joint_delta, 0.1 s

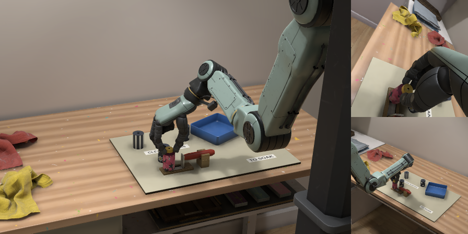R joints 4 19 81 36 -89 -73, 613 88 92, 1 0 -100, 31 95 0, 18, tips 20 37 149, 31 74 150, 8 74 150, -14 52 68. Torso joints 758. Base. Camera -832 725 933, 83 -37 -42, -40 -92 2

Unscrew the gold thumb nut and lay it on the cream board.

R496567397514417335485t500508498i500496499m500496498r500500500 B500500500
